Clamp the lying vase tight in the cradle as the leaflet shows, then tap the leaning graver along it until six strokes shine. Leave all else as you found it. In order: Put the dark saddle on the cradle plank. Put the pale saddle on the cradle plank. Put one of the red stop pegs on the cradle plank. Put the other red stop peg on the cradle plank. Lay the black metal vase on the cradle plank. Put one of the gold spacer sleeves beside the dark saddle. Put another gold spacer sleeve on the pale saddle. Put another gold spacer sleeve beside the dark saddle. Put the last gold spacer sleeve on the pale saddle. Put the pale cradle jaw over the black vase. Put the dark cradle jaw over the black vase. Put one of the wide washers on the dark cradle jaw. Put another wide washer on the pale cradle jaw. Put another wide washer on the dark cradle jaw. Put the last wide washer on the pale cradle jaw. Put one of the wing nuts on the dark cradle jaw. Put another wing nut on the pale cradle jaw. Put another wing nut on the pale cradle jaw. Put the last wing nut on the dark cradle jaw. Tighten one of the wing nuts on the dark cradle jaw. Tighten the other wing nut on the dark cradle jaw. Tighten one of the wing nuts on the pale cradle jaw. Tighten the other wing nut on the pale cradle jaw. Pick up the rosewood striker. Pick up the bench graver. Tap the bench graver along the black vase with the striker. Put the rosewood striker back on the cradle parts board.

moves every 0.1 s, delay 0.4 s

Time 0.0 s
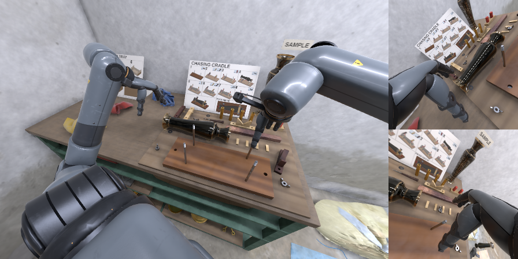C542 R556577328500600499561501579096t517487622i529606624m506607625r482607621e605533246 L456573366499600501438500421096t517513622i529394623m506393625r482393621e408594301 E538542

hold
R500498500 L500498500
R500492500e500492500 L500492500e500492500
R500485500e500484500 L500485500e500485499
R500479499e500479500 L500479499e500479500
R500474499e500477500 L500474499e500476503
R500474500e500477500 L500474500e500476503
R500476500e500477500 L500476500e500477502
R500479500e500479500 L500479500e500479500
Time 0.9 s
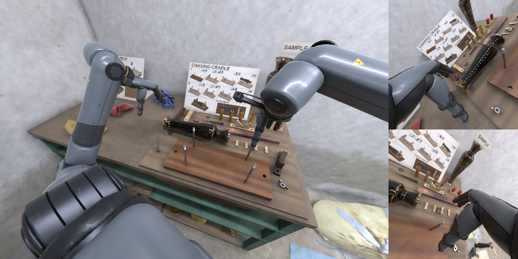C542 R556577328500600499562501579096t517487622i529606624m506607625r482607621e605534246 L456573366499600500438500421096t517513622i529394623m506393625r482393621e408595301 E538542

R500479500e500479500 L500479500e500479500
R500479500e500480500 L500479500e500479500
R500480500e500480500 L500479500e500480500
R500480500e500480500 L500480500e500480500
R500481500e500480500 L500481500e500481499
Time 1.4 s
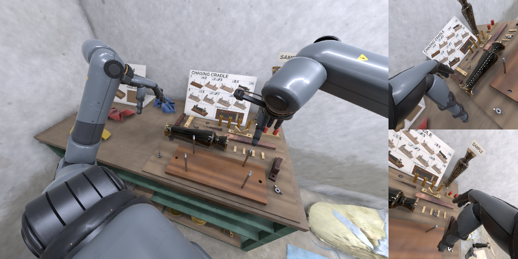C542 R556575328500600499562501579096t517487622i529606624m506607625r482607621e605534246 L456571366499600500438500421096t517513622i529394623m506393625r482393621e408594302 E538542

R500484500e501482500 L500484499e500482497
R500490499e501486500 L500490499e500487495
hold
hold
hold
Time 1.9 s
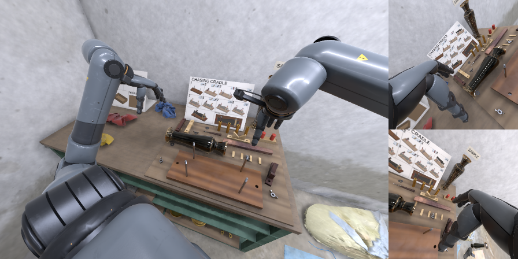C542 R556575329500600499562501579096t517487622i529606624m506607625r482607621e605534246 L456572366499600501438500421096t517513622i529394623m506393625r482393621e408594302 E538542

hold
R500499500 L500499500
hold
R499500499500500501500
R497502498499500504500
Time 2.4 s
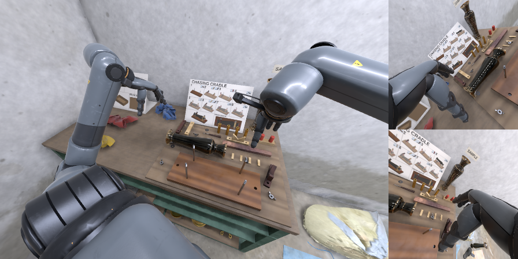C542 R556577328500600499561501579096t517487622i529606624m506607625r482607621e605533246 L456573366499600500438500421096t517513622i529394623m506393625r482393621e408594300 E538542

R494504496499501507500
R491506495499501510500e504504496
R488506493498501514500e505506495
R485506491497502517500e507511494
R483506489496504520500e508511492
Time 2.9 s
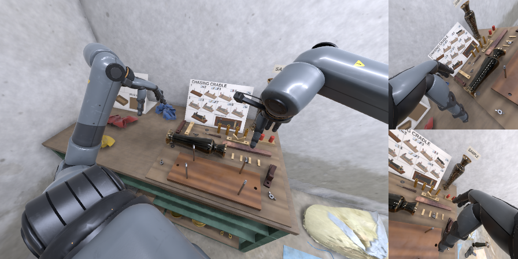C542 R555577328496600499562504579096t517487622i529606623m506607625r482607621e605534246 L456573366499600500438500421096t517513622i529394623m506393625r482393621e408594301 E538542

R481504489496504523500e509512490
R479501488495506527500e510517489
R477497487494507530500e510519488
R477492486493509532500e510518486
R479486487492511535500e511518482
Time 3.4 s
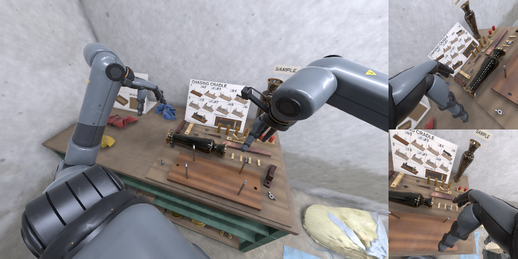C542 R546581323467594495561526575096t517487622i529606623m506607625r482607621e608538243 L456573366499600500438500421096t517513622i529394623m506393625r482393621e408594301 E538542

R482479489491513537500e510520481
R487473492489515540500e510522480
R493467495487517542500e510523476
R503463499484519544500e509523474
R513460503482520545500e508523472
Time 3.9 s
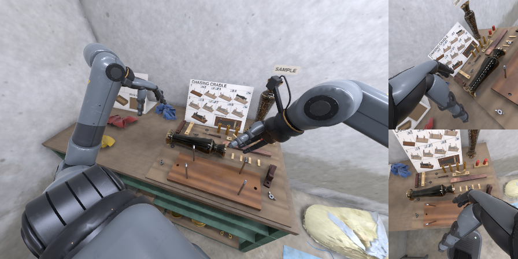C542 R532575316420559495545566560096t517487622i529606623m506607625r482607621e614547236 L456573366499600500438500421096t517513622i529394623m506393625r482393621e408594301 E538542

R525460507480522546500e506523472
R537463512478523548500e505524469
R550469515476523549500e503522469
R562478517474524549500e502519467
R572490517472524550500e501516465
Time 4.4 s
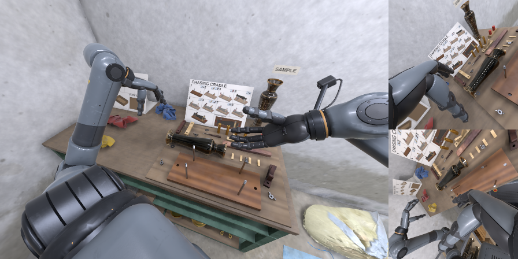C542 R532554317403488521494596528096t517487622i529606623m506607625r482607621e619558224 L456574366499600500438500421096t517513622i529394623m506393625r482393621e408594301 E538542

R580503515470524552500e499516464
R584518511470524552500e497515464
R586534506469524552500e495514464
R584547499468523552500e494510465
R580558491469523551500e493507464
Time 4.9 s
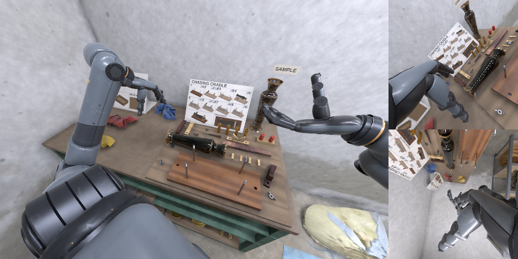C542 R565540327460446574423564505096t517487622i529606623m506607625r482607621e620568207 L456573366499600500438500421096t517513622i529394623m506393625r482393621e408594301 E538542

R572564483470524549500e493504467
R564567475470524546500
R557565468471524542500
R550559462472524537500e493496475
R543550457472523531500e493496478
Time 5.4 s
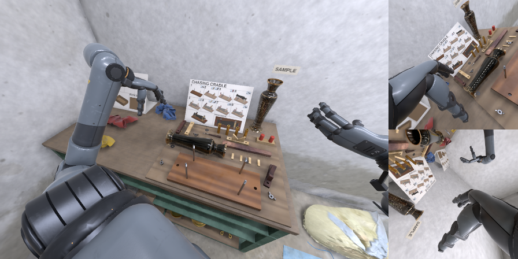C542 R612565328531498595406484530096t517487622i529606623m506607625r482607621e618573189 L456573366499600500438500421096t517513622i529394623m506393625r482393621e408594301 E538542

R536539455472519524500e494496482
R528526455474514518500e495497486
R521516456476509513500e496496489
R515509458478504510500e497496492
R510503459480500509500e498497494
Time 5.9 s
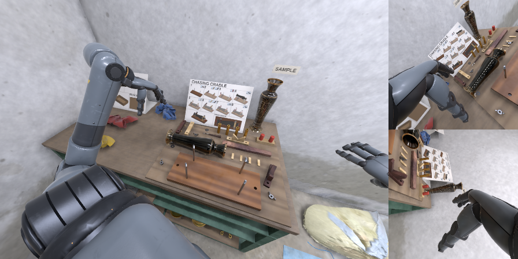C542 R639599308542568559452462579096t517487622i529606623m506607625r482607621e615571174 L456573366499600500438500421096t517513622i529394623m506393625r482393621e408594301 E538542

R505499460482497509500e498497494
R500496462485494508500e498498495
R496493464487492508500e498499496
R494491466488490508500e498499496
R493489469490490508500e499499498
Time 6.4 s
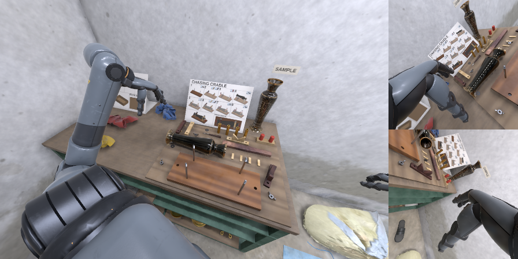C542 R648606286531592525467486593096t517487622i529606623m506607625r482607621e613569169 L456573366499600500438500421096t517513622i529394623m506393625r482393621e408594301 E538542

R492488471492489507500e499500498
R491488474494489507500e499498497
R491488477495489506500e499498497
R492488479497490505500e499499498
R494489482498492504500e499499498
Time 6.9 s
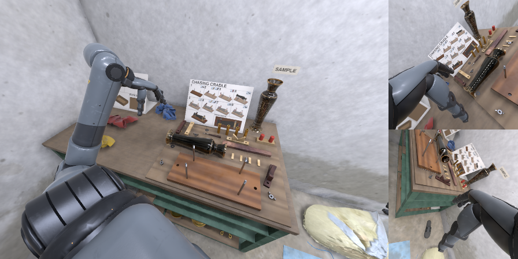C542 R644602265513599506452501588096t517487622i529606623m506607625r482607621e612568166 L456573366499600500438500421096t517513622i529394623m506393625r482393621e408594301 E538542

R495491485498493504500e499499498
R496493489498494503500e500500500
R497495493499496502500
R499497496499498501500
hold
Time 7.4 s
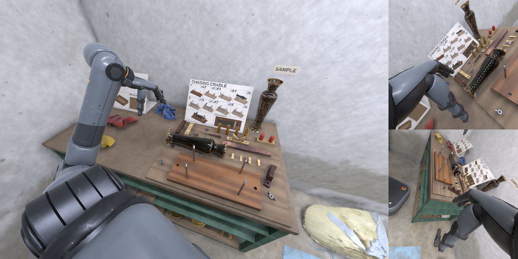C542 R639596253503600501437501578096t517487622i529606623m506607625r482607621e611568164 L456573366499600500438500421096t517513622i529394623m506393625r482393621e408594301 E538542

hold
hold
L504502500500504500500e495495497
L508504500500509500500e489490495
L513507500500516500500e486486494
L517510500500521500500e491489498
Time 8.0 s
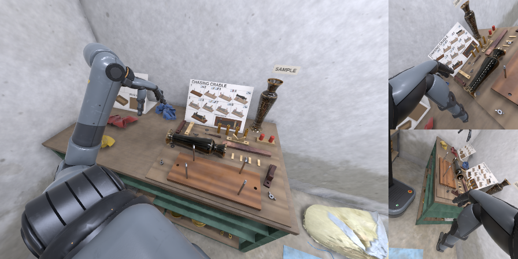C542 R638595251500600500433500575096t517487622i529606623m506607625r482607621e611567164 L456573366499600500438500421096t517513622i529394623m506393625r482393621e408594301 E538542

R500499500 L519512501500524499500e499495503
L520513501500525499500e505499509
L521513501500526499500
L521513501500526500500
L521513501500525500500
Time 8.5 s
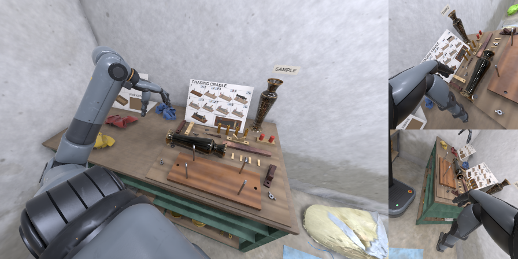C542 R638594251500600500433500575096t517487622i529606623m506607625r482607621e611567164 L461576366499600500423499437096t517513622i529394623m506393625r482393621e404589299 E538542

L521513500500525500500
L521513500500526499500
L521513501500526499500
L521512501500525499500e507485517
L520512501500524500500e506481517
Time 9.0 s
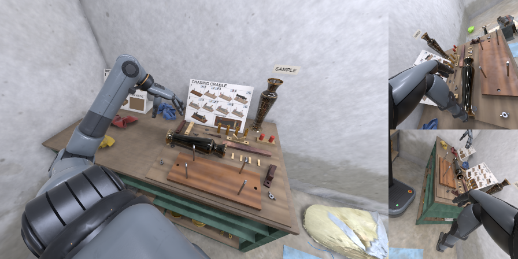C542 R638594251500600500433500575096t517487622i529606623m506607625r482607621e611567164 L472584367499600500402499479096t517513622i529394623m506393625r482393621e407587306 E538542

L517511500500521500500e509488515
L514509500500517499500e511496513
L510506500500512499500e507496509
L506503500500508500500e503493506
L504502500500505500500e500491504
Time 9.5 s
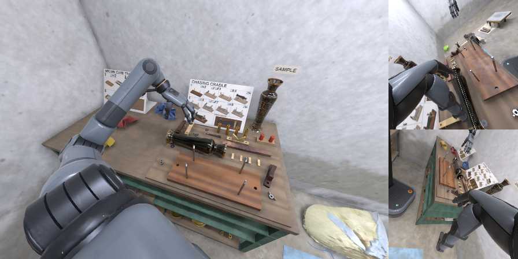C542 R638594251500600500433500575096t517487622i529606623m506607625r482607621e611567164 L483591367499600500403499526096t517513622i529394623m506393625r482393621e412582315 E538542

L503501500500503500500e498491502
L501501500
hold
hold
hold
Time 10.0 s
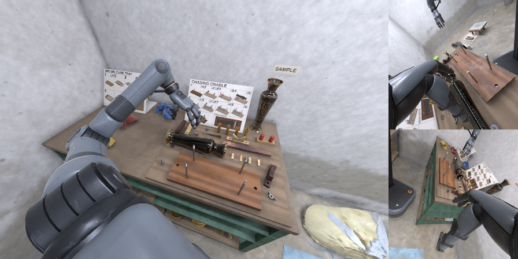C542 R638594251500600500433500575096t517487622i529606623m506607625r482607621e611567164 L488594367500600500411500546096t517513622i529394623m506393625r482393621e415578320 E538542

B500500504
B500500516
B500500535
R499500501500499500500 L498500500 B501500552
R498499502 B501500563
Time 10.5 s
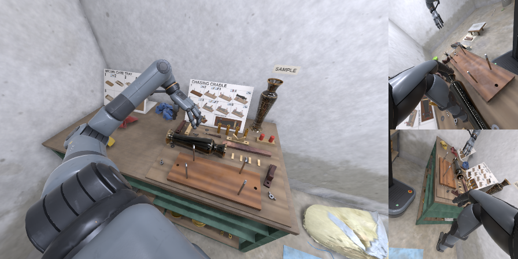C542 R638594251500600500433500575096t517487622i529606623m506607625r482607621e611567164 L489594368500600500412500547096t517513622i529394623m506393625r482393621e415577320 E538542

L498501501 B501500568
R499500501 B500500567
R500500500 B500500561
L500499499 B500500549
B501500533
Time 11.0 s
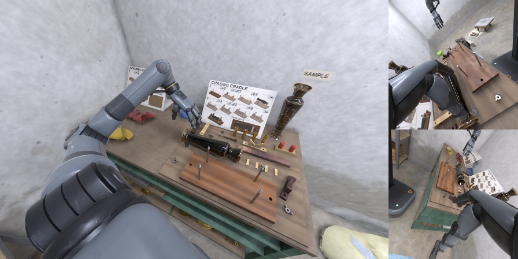C542 R638594251500600500433500574096t517487622i529606623m506607625r482607621e609567161 L488594367500600500412500547096t517513622i529394623m506393625r482393621e417577321 E538542

R501500499 B501500515
R501500497 L503500500
R501501497
L501499499
hold
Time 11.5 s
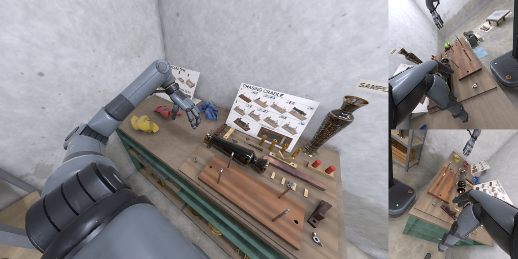C542 R638594251500600500433500574096t517487622i529606623m506607625r482607621e611567164 L488594367500600500412500547096t517513622i529394623m506393625r482393621e415577320 E538542

hold
E499500
E486502
E458506
E424510
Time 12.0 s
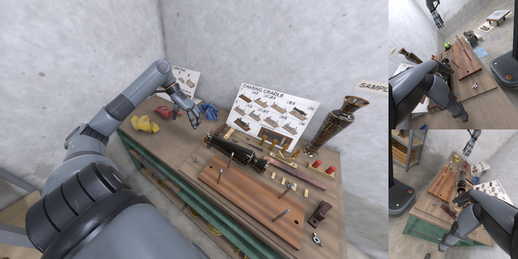C542 R638594251500600500433500574096t517487622i529606623m506607625r482607621e611567164 L489594368500600500412500547096t517513622i529394623m506393625r482393621e415577320 E538542

E396514
E385515
E392514
E420511
hold
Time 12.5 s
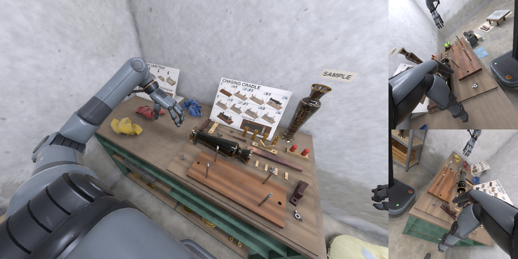C543 R631594277500600500420500560096t517487622i529606623m506607625r482607621e621567187 L462594363500600500404500529096t517513622i529394623m506393625r482393621e399576302 E527543

hold
hold
hold
hold
hold
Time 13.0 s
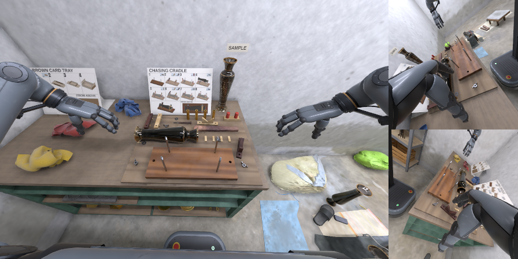C547 R596593331500600500402500518096t517487622i529606623m506607625r482607621e627566245 L406592333500600500401500484096t517513622i529394623m506393625r482393621e377575250 E501547

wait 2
Rr501494501
Rr503467498
Rr505439475
Rr504444454
Rr502469451
Rr500491472
hold
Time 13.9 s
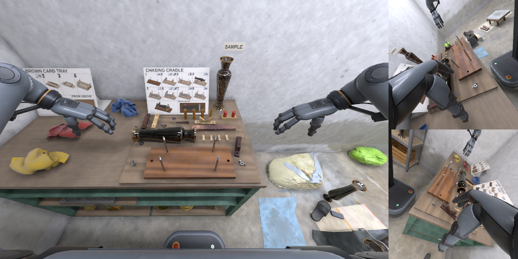C547 R595593332500600500401500517096t517487622i529606623m506607625r483596622e627565247 L405592331500600500402500482096t517513622i529394623m506393625r482393621e377575248 E500547

Rr500500495
R499496500t500505501i500496501m500495500
R498489501t500510502i499490501m500489500
R491489504500501499500t500513502i499489501m500488500
R477500509499502497500t500512501i499488500m500488500
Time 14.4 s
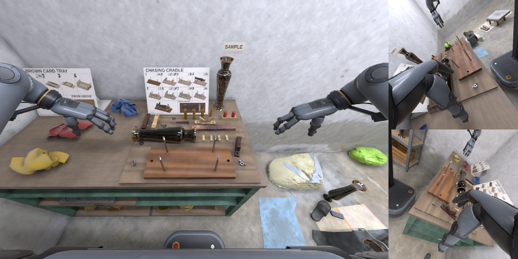C547 R595593332500600500401500517096t517487622i529606623m506607625r487540571e627565247 L405592331500600500402500482096t517513622i529394623m506393625r482393621e377575248 E500547

R466513514499504495500i499489500m500488500
R461522517499504494500i499488500m500488500
R460527517499504495500i499488500m500488500
R460529517499505495500t500502498i499488500m500488500
R461530517499505495500t500508499i499488500m500488500
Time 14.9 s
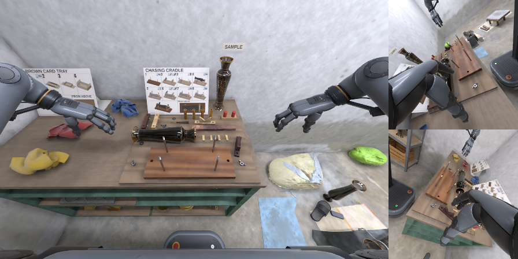C547 R590590334502600499402502518079t517499624i528594625m506594625r487541567e626564250 L405592331500600500402500482096t517513622i529394623m506393625r482393621e376575249 E500547

R461530516500504495500t500510500i500495500m500495500
R465531514500504495500t500511500i500495500m500495500
R474532510500503496500t500512500m500497500
R485529507t500511500
R493525503t500505499i500496499m500496499r500500499
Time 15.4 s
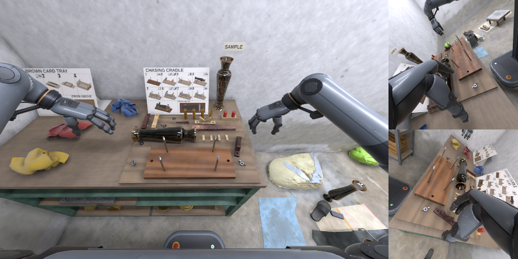C547 R570604343513599495404514526053t517506624i526575625m506575625r487541567e622570262 L405592331500600500402500482096t517513622i529394623m506393625r482393621e376575248 E500547

R497518501t500501500i500499500m500499500r500499500
R499512500t500502500i500499500m500499500
R500506500t500511498i500496499m500496499r500500498
Rt500501500i500501500m500501500r500501500
R500500500t500499500
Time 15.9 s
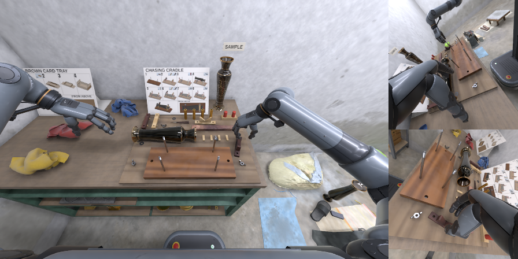C547 R558619347518598494406519529031t517522624i526569625m506570624r487541567e616577269 L405592331500600500402500482096t517513622i529394623m506393625r482393621e377575248 E500547

Rr500500501
hold
hold
R499508500
R498517499
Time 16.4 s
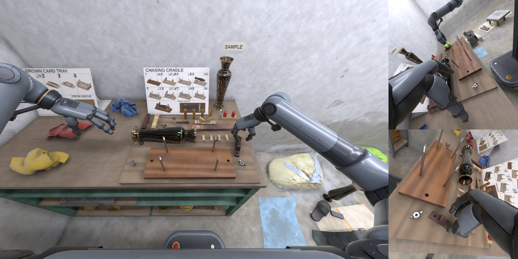C547 R558622347518598494406519529027t517525623i525568624m506569624r487541566e616579269 L405592331500600500402500482096t517513622i529394623m506393625r482393621e377575248 E500547

R498525499500500499500
R499528499
R499525500
R499519500
R500513499
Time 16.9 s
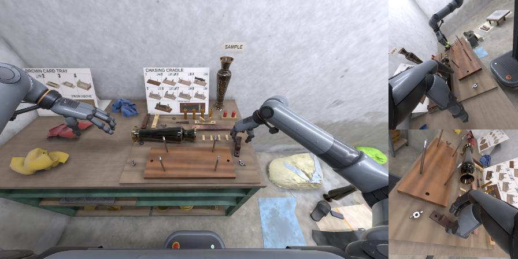C547 R558627347518598494406519529030t517524623i526569625m506570624r487540567e615580268 L405592331500600500402500482096t517513622i529394623m506393625r482393621e377575248 E500547

R501508499500500500500
R500504500
hold
hold
hold
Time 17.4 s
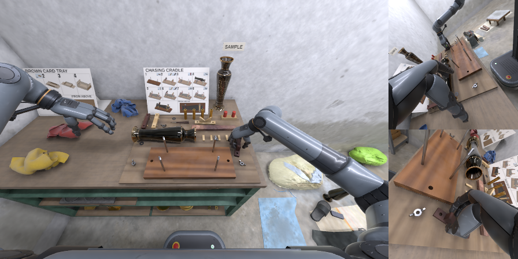C547 R557638347519598494406520529030t517524623i526569625m506570624r487540567e614584267 L405592331500600500402500482096t517513622i529394623m506393625r482393621e377575248 E500547

Rt500505500i500495500m500495500
hold
Ri500495500
Rt500503500i500495500m500495500
Rt500503500i500495500m500495500
Rt500503500i499495500m500495500
Rt500499500i500499500m500499500
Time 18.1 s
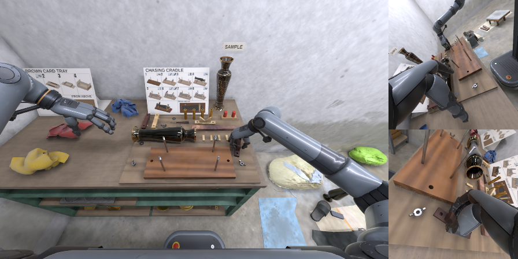C547 R557638347519598494406519529023t517527623i525566625m506566624r487540567e614585268 L405592331500600500402500482096t517513622i529394623m506393625r482393621e377575248 E500547

Rt500507498i500497498m500497498r500500499
Rt501515495i500494497m500494497r500500497
Rt502520494i499491497m500492496
Rr500500497
Rt502517495r500500497
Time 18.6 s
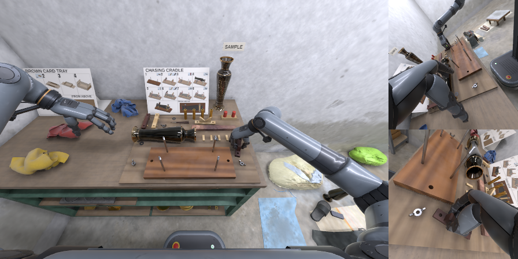C547 R557638347519598494406519529017t517528624i525561625m506562625r487540567e614585268 L405592331500600500402500482096t517513622i529394623m506393625r482393621e377575248 E500547

Ri499490497r500500497
Rr500500497
Rr500500497
R500495500
R500486500r500501498
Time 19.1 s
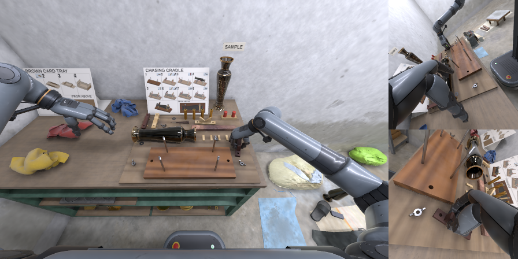C547 R557638347519598494406519529013t517531623i525561624m506561624r487540563e614585268 L405592331500600500402500482096t517513622i529394623m506393625r482393621e377575248 E500547

R500476500
R500468499
R499465499r500501499
R499464499
R497464499
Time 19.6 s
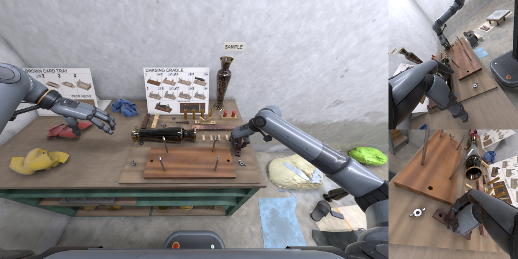C547 R557636347519598494406519529013t517531623i525561625m506561624r487541559e614584268 L405592331500600500402500482096t517513622i529394623m506393625r482393621e376575248 E500547

R493464498
R489466497
R485467496
R479469494499499501500
R472470492500497501500
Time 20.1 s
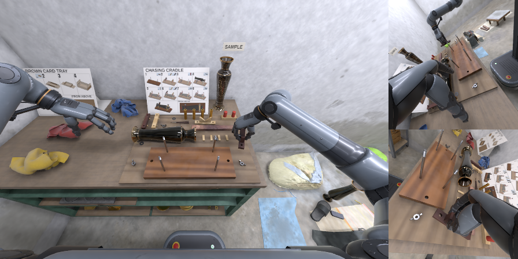C547 R557618347519598495406519529013t517531623i525561625m506561624r487542557e616577270 L405592331500600500402500482096t517513622i529394623m506393625r482393621e376575248 E500547

R463474490500495501500
R456480488500494502500
R451486486500494502500
R449492486500495502500
R448496485500495502500
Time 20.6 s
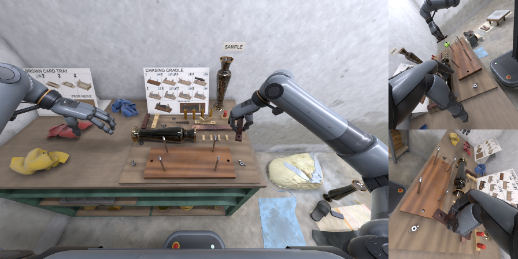C547 R547600344518598495406519527013t517531623i525561625m506561624r487542557e614573276 L405592331500600500402500482096t517513622i529394623m506393625r482393621e376575248 E500547

R449497485500495502500
R448496485501495502500
R448496486501495502500
R448497485500495502500
R448497485500495502500
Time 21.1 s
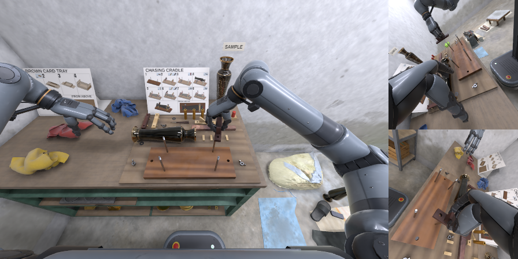C547 R521594337516599496403516518013t517531623i525561625m506561624r487542557e604575288 L405592331500600500402500482096t517513622i529394623m506393625r482393621e377575248 E500547

R448496486501495502500
R448496486501495503500
R450499485500495503500
R454504487500495502500
R465509490
